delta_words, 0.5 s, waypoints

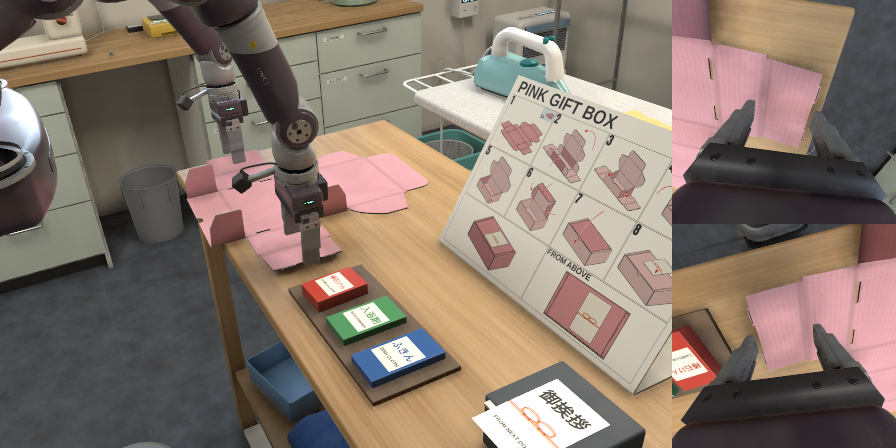R -99 564 932, -5 99 10, -39 -12 91, 78. L -269 563 1328, 4 99 -10, -39 11 91, 78. Base. Camera 596, -4 50 87, 100 7 0

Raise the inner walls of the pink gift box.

R left 6 up 10 away 14 tipaway 8 tipleft 4 L right 4 up 8 near 14 tipnear 8 tipright 4 B500500500
